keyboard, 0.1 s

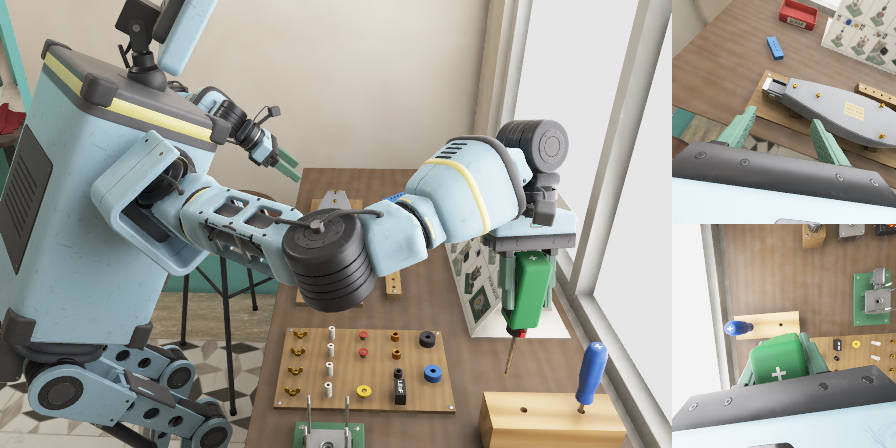R 261 473 622, 3 94 -34, -99 -1 -11, 42. L -107 586 1308, 73 68 10, 14 0 -99, 75. Base. Camera 716, 0 49 87, 100 0 0

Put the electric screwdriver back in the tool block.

R> d4 s11 e2 x10
